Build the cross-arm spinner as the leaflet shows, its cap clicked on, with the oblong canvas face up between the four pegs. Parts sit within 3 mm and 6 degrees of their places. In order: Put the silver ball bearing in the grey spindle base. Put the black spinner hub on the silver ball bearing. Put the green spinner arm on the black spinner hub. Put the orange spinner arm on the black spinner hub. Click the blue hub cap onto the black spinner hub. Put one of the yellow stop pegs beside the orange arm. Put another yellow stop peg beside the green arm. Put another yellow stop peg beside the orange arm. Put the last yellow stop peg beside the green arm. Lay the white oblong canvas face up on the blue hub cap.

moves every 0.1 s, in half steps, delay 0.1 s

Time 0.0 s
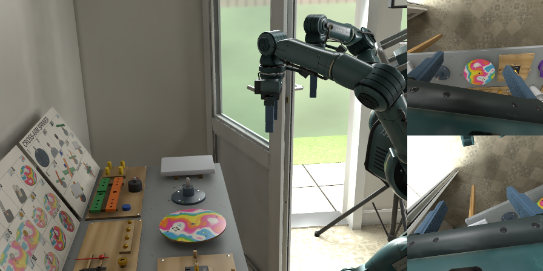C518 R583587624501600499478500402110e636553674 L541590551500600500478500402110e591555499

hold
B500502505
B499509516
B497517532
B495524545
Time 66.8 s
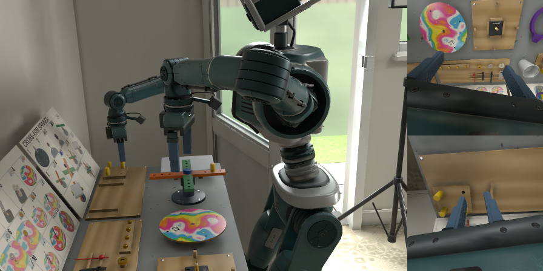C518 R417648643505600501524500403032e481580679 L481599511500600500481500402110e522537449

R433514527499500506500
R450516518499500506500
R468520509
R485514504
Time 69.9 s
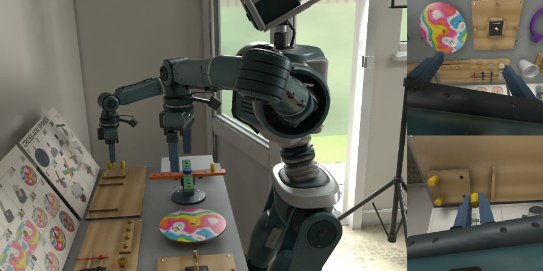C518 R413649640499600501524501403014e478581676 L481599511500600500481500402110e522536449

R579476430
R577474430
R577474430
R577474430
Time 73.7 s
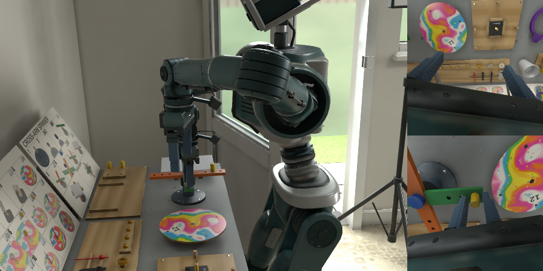C518 R481645578500600500524500403027e469589652 L481599511500600500481500402110e522537449

R497456504
R487450514
R473460530500502500505
R453482551
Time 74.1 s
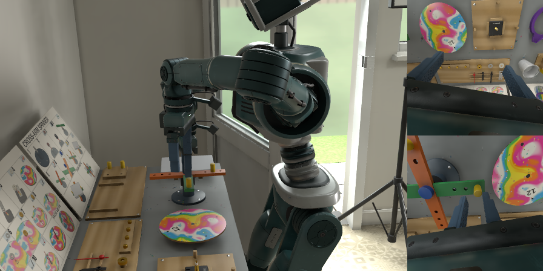C518 R480637580500600500524500403027e468585653 L481599511500600500481500402110e522537449

R435498570500504502500
R430510577500506502500e534482575
R430514577500504502500
R428514577500504502500
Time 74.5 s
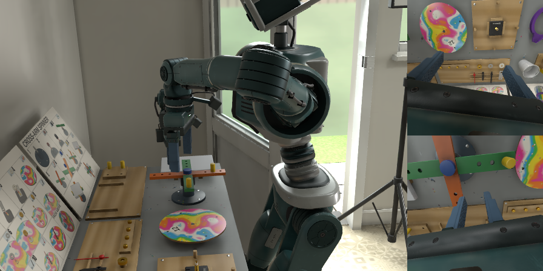C518 R466637595499600500521500402032e474582668 L481599511500600500481500402110e522537449

R428514577500504502500
R430516577502504502500
R430516577501506504500
R428514577
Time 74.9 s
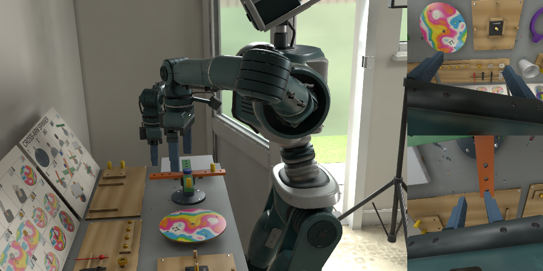C518 R450640612498600500518500402032e481580680 L481599511500600500481500402110e522537449

R429514575500504502500
R430516577500504502500
R430516577499506504500e510492512
R428514577
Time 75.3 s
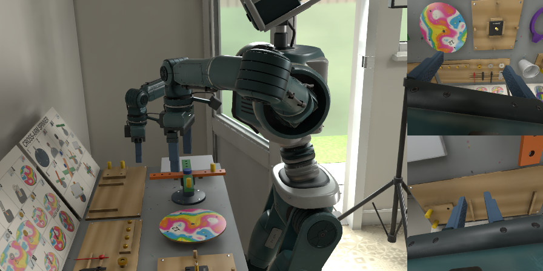C518 R435644629497600499514500401032e486580685 L481599511500600500481500402110e522537449

R428514577500504502500
R428516577500504502500
R430514575501504504500
R431514574501504504500
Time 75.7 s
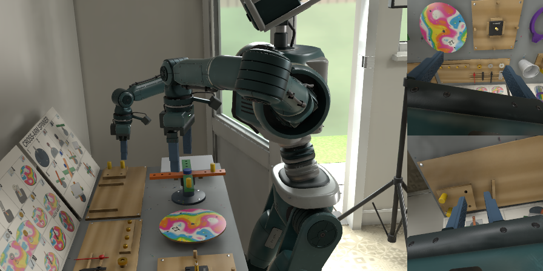C518 R419647646495600499511499401032e486579685 L481599511500600500481500402110e522537449

R433514572500506502500
R438514565500504502500
R449514552502504502500
R463516536
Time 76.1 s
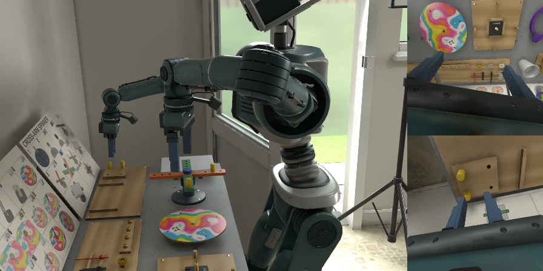C518 R406650661494600499508499400032e481581679 L481599511500600500481500402110e522537449

R476516522
R488512510
hold
R500500500
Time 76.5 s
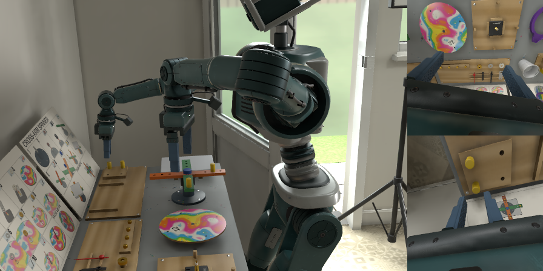C518 R401653665494600499507500400032e478583674 L481599511500600500481500402110e522537449

hold
R500502500
R503516496
R507532495
R505540495
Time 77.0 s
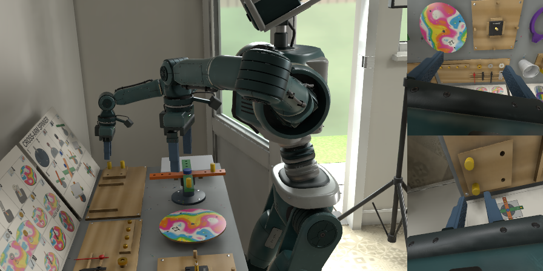C518 R402655664494600500507500400032e478583674 L481599511500600500481500402110e522537449

R503538496500500502500
R500530498
R500520500e497500495
R500510500e495500495
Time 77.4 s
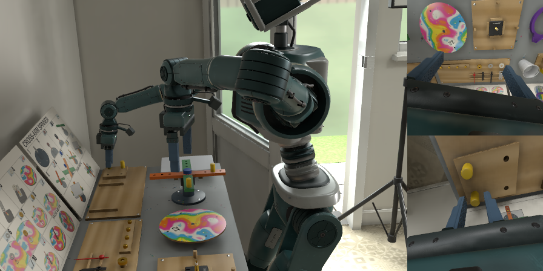C518 R402663664493600500507500400032e478587673 L481599511500600500481500402110e522537449

Re500500500
hold
R500500500500500500468
hold
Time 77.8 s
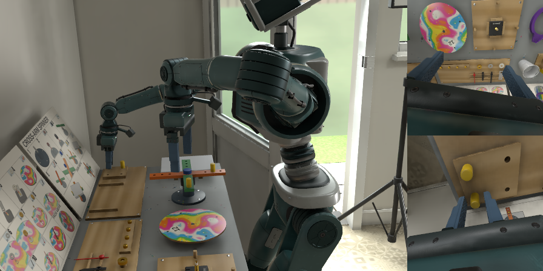C518 R402663664493600500507500400032e478587673 L481599511500600500481500402110e522537449

hold
hold
hold
hold
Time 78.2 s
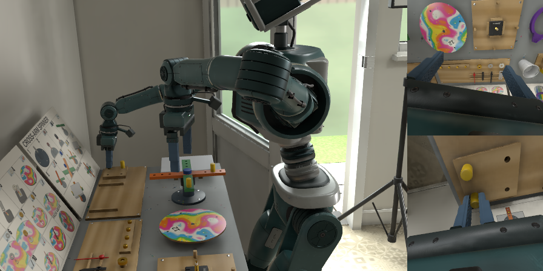C518 R402664664493600500507500400014e478587673 L481599511500600500481500402110e522537449

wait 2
R500476500
R502452498
R512442490
R524448476500498500500
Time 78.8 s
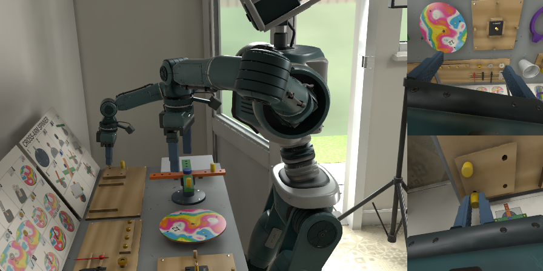C518 R403657663492600500507500400014e479583676 L481599511500600500481500402110e522537449

R544460453500496498500
R562472433498494498500
R570478425498494500500e529486533
R572480423500494500500e520486524
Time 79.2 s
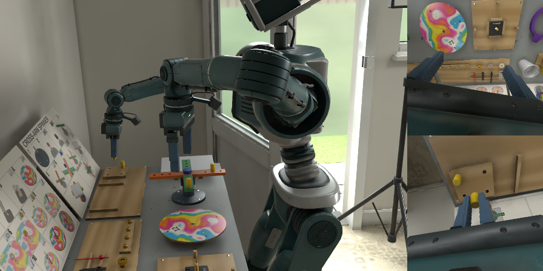C518 R411649654493600500510500400014e484581682 L481599511500600500481500402110e522537449

R572480421500494498500e512488514
R572480421498494498500
R572478423498494498500
R572478423500492498500
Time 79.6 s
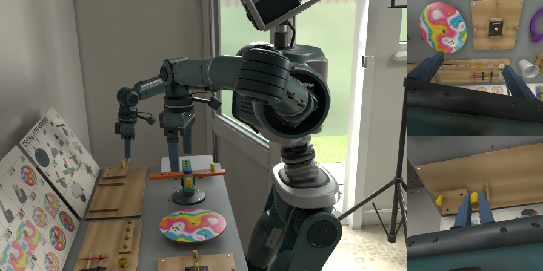C518 R427644638492600499514500401014e487578687 L481599511500600500481500402110e522537449

R570480421500492498500
R570480421498494498500
R572482423498494500500
R569486426500494500500
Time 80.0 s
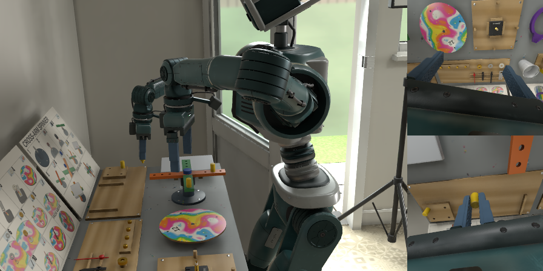C518 R442639621493600499519500402014e486578685 L481599511500600500481500402110e522537449

R562494435500494498500
R550504446500494498500e476502474
R535514461e483508479
R520520477e492512488
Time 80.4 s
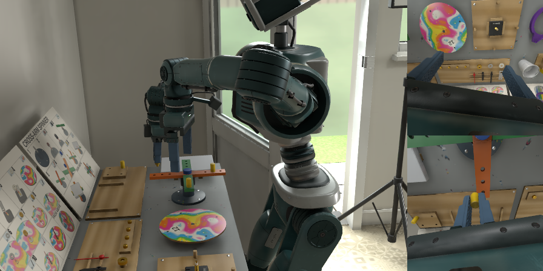C518 R456638607493600499524500403014e481580680 L481599511500600500481500402110e522537449

R510514489
hold
hold
R498500500
